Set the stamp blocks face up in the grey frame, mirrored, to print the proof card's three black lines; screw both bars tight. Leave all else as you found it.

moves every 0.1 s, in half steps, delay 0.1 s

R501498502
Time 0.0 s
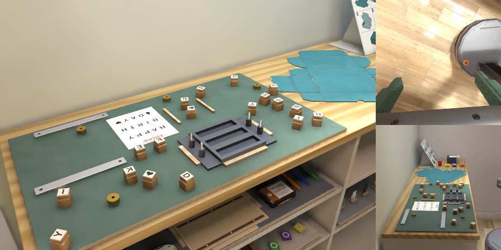C531 R586585287500600500550500586110e643473337

B501502498
B505508494
B510516487
B516524481
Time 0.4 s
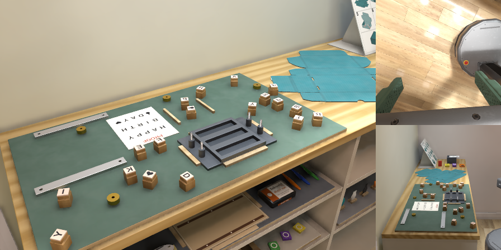C531 R583585287500600500551500586110e642473337

R496502502 B520531475
B525537470
B529542465
B532547461
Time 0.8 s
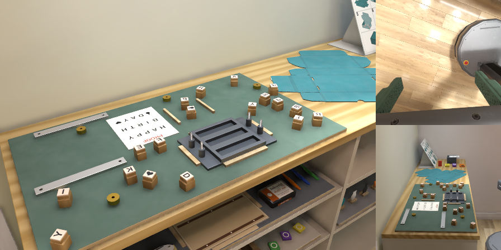C531 R562585287500600500558500581110e626473333

B534551458
B536554456
B538556454
B539557453
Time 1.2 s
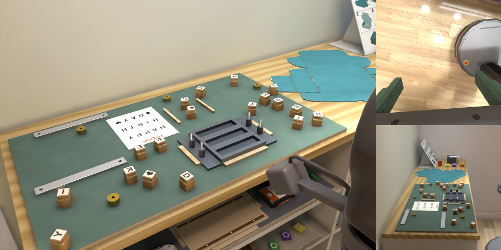C531 R533585291500600500567500574110e599473328

B539556453
B538555454
B536553456
B534550459
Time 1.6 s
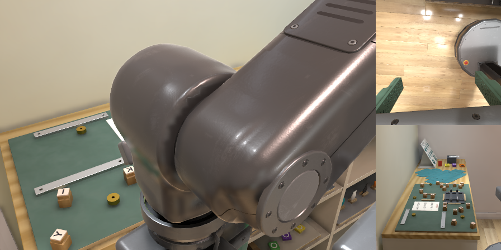C531 R493585302500600500578500562110e568473328

B531545463
B527540468
B522534472
B518527477
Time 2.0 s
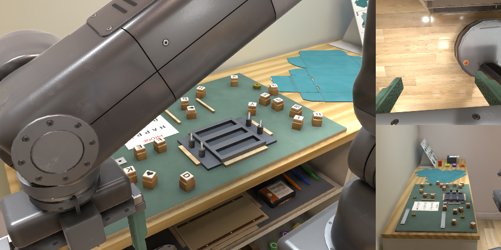C531 R466585313500600500584500554110e543473331

B513520483
B508512490
B503505496
hold
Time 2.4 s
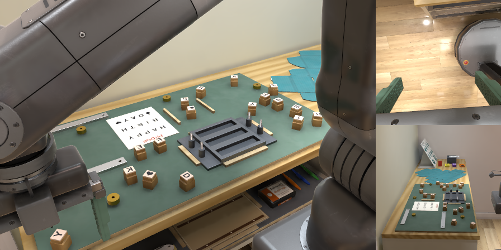C531 R456585319500600500587500550110e532473333

hold
hold
hold
hold
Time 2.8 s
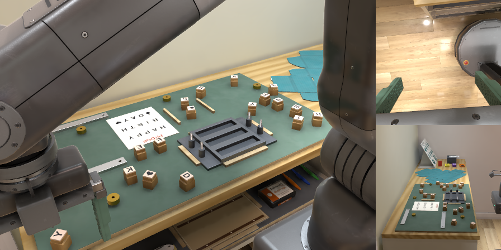C531 R457585318500600500587500550110e531473333

hold
R511502519500500500460
R523504540500502500460
R536506563498506501460
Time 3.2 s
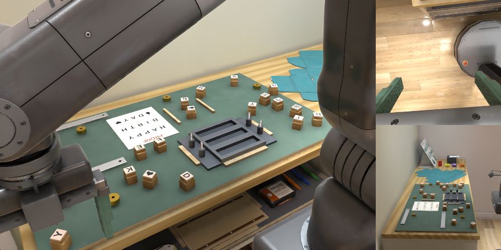C531 R457585320500600500587500550110e532473334

R546506578498510501460
R554508590500514500462
R555510593502520499500
R555510593502524499500
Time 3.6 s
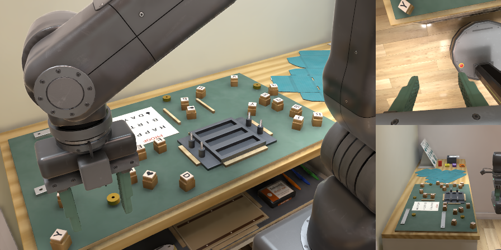C531 R468587338500600499591500542048e539470340

R555510593500524500500
R555510593501524502500
R555510593503526501500
R555510593502526499500
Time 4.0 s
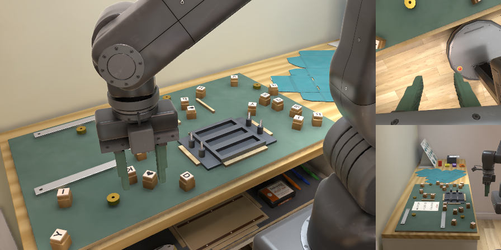C531 R481590358499600499597501524046e547468346

R556512595502526499500
R556510595502526499500
R555510593502524499500
R555510593502524499500
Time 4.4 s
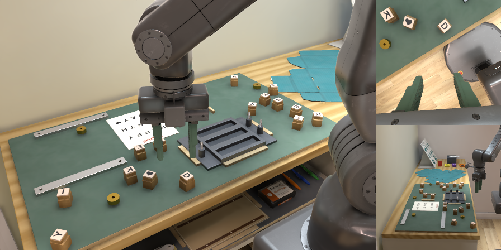C531 R493592378499600500600501505046e552468350

R553510594502526499500
R553512594502526499500
R554512596502524499500
R554510596502524499500
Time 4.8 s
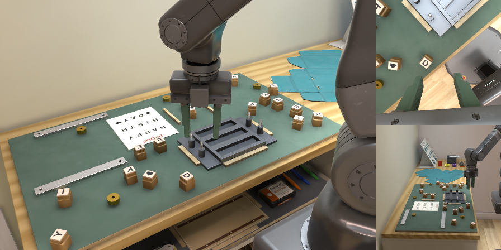C531 R505595398499600500599500486046e551468355

R553510594502526499500
R553510594502526499500
R554510596502524499500
R554510596502524499500
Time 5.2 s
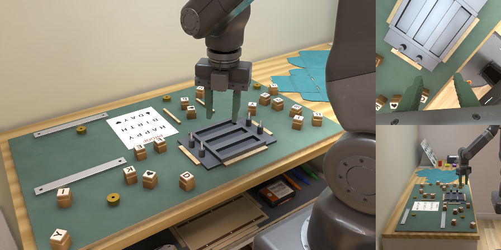C531 R517597419499600500594501467046e549469363

R554512596502526499500
R554512596502526499500
R553510594501524497500
R553510594501524497500
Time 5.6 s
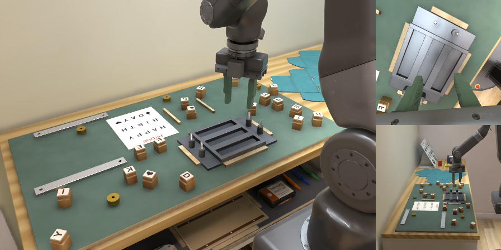C531 R530599439499600500586500450046e547472376

R553512594500526500500
R555512593500526500500
R555512593502524499500
R554514592502524499500
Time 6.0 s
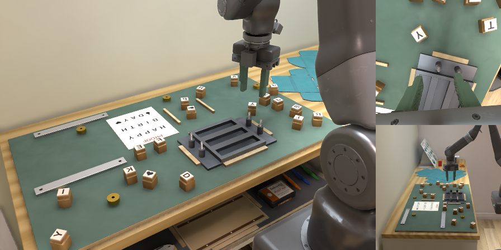C531 R542602459500600499575500434046e548478392

R554514590502522499500
R552512586502516499500
R547510580502512499500
R535508561
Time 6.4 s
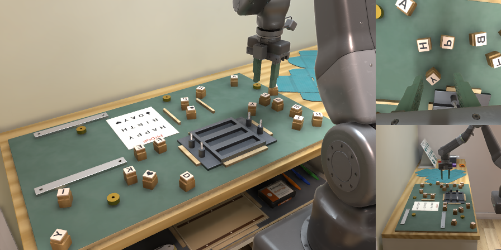C531 R554605479500600500565500424046e551485407

R523506540
R511502519
hold
hold
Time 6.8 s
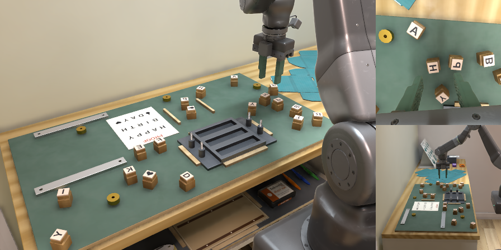C531 R558607487500600500564500423046e554490414

hold
hold
R500496496
hold
hold
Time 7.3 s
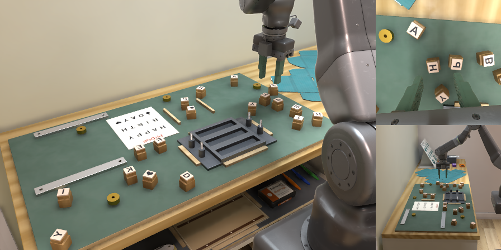C531 R558607487500600500564500423046e554490414

hold
R495516503500498500490
R493536508
R494552510500494500500
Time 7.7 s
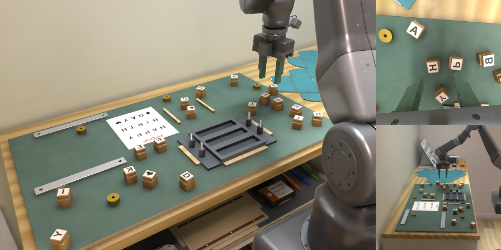C531 R558608487500600500564500423046e553491415

R494558507500492500500
R495552503
R497540499
R501526497
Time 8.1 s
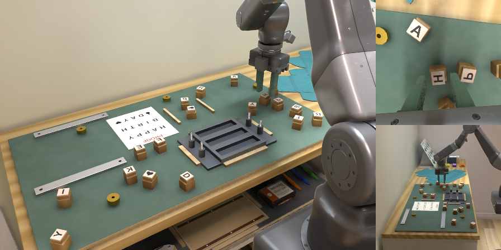C531 R556620489500600500567500426036e552497422

R501514497500500500464
R499506498
R499504498
hold
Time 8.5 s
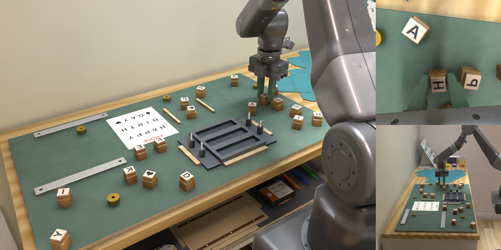C531 R557623489500600500567500426026e551499424

hold
R499484498
R498464496
R494440492
R487428482500504500500
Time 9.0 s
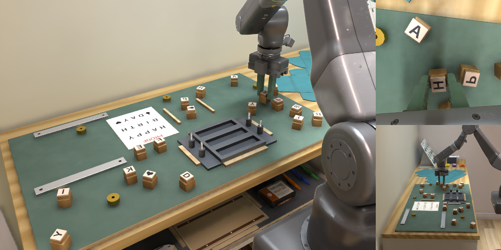C531 R556620489500600500567500426026e552497422

R471436463500508500500
R453452443500510500500
R440472429500512500500
R435488423500512500500
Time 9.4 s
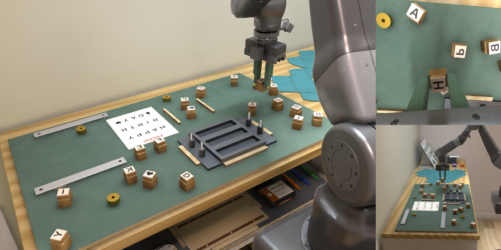C531 R550607482500600500563500423026e550488411

R432498422500512500500
R432500422500512500500
R437506423500512500500
R443512432501512502500
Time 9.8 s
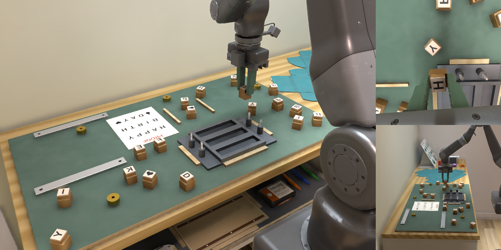C531 R535606465501600500556500417026e544482399

R459520451
R477522471498502501500
R491516486
hold
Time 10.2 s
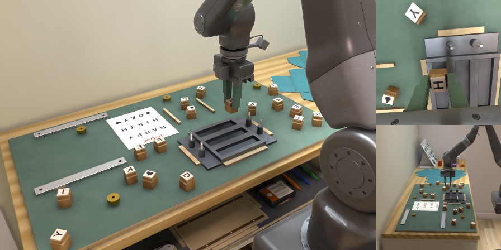C531 R526610455500600500551500414026e539481395

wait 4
R502498499
hold
hold
R502500499
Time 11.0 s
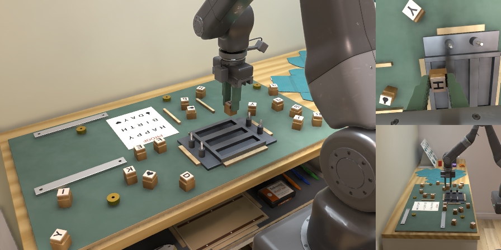C531 R526611454500600500551500414026e539482396

hold
R502502499
R501514497
R500528496
R501532497
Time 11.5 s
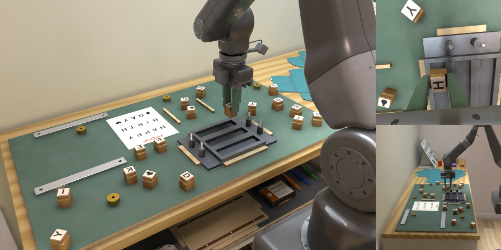C531 R526613454500600500551500414026e538482397

R500526500
R501520497
R501516497
R502512499
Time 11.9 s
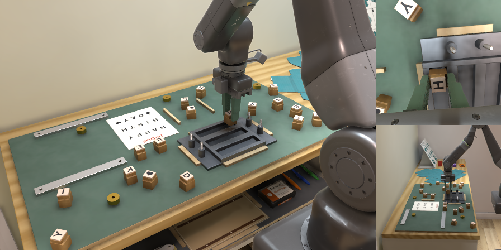C531 R526619454500600500551500414026e536485401

R504510500
R504508500
R504504500
hold
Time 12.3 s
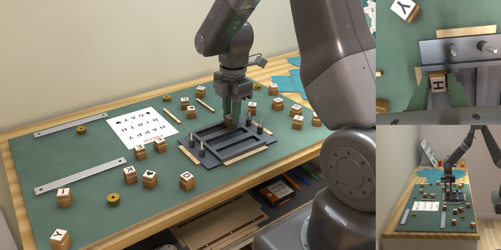C531 R526621454500600500551500414026e536486402

hold
R503500501502500499510
R502500499502500499509
hold
hold
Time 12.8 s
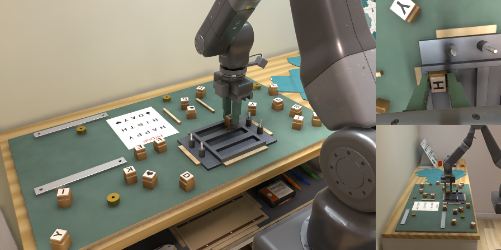C531 R526621454500600500551500414036e536487403

hold
hold
hold
R502498499
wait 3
R501478497500500500507
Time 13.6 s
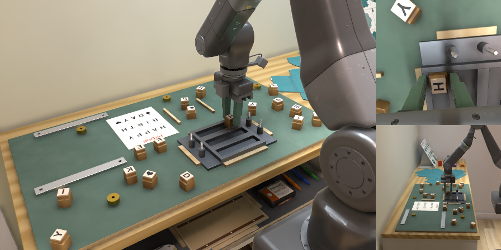C531 R526621455500600500551500414035e536487403

R503458501500498500500
R515448517500490500500
R531448536500480500500
R547464557500468500500
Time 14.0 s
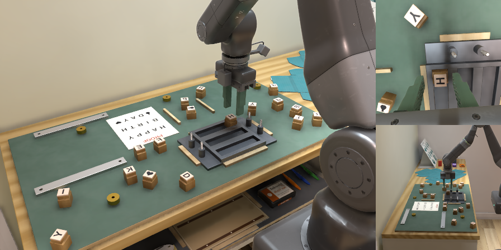C531 R529613457500600500555500417042e539483399

R558482572500458500500
R563494581500452500500
R565498582500448500500
R567498581500448500500
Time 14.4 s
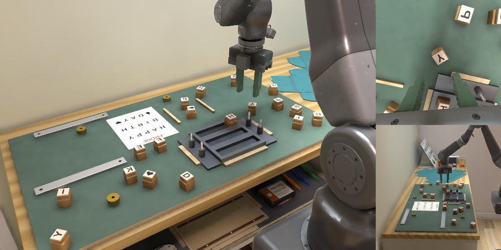C531 R541609473500600500579500439042e545485405

R567498581502448499500
R565498582502448499500
R564500580502450499500
R561506577502452499500
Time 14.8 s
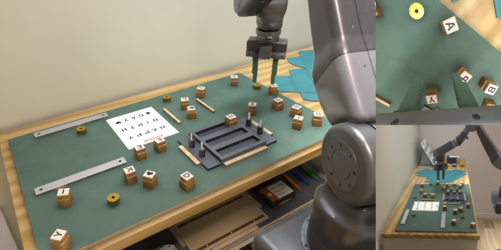C531 R556609492499600500596500474042e552493417

R555512569502458499500
R538520548500474500500
R522524527500488500500
R510514511
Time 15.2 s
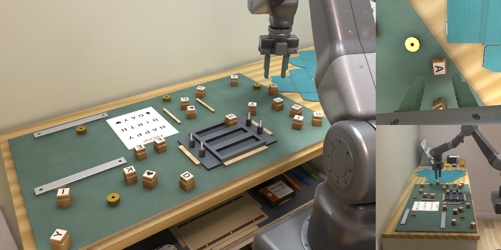C531 R567613505499600499600501499042e557502427

hold
hold
hold
hold
hold
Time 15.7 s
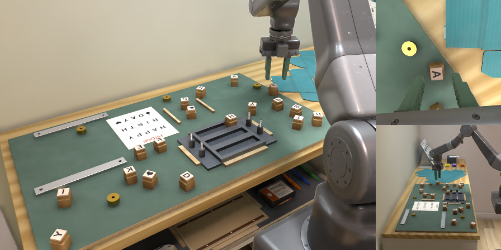C531 R568614506500600500600500500042e558504429

R496498497
hold
R498498496
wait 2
R498510496
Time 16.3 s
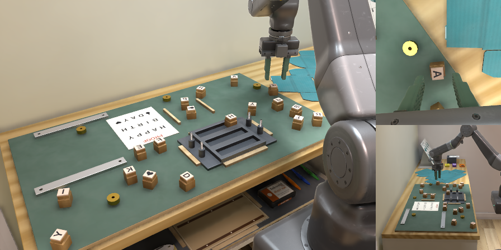C531 R567614506500600500600500500042e558504429

R496524497500498500500
R496534497
R498536496
R498530496
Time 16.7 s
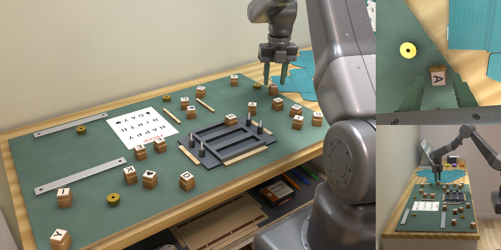C531 R567620506500600500600500501042e557506431

R499522498502500499460
R499512498502500499460
R501504497500500500460
R501500497
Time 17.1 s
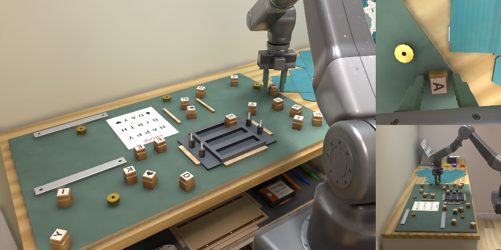C531 R567625506500600500600500501042e557508433

hold
R499498498500500500490
R499498498500500500490
R498498496500500500490
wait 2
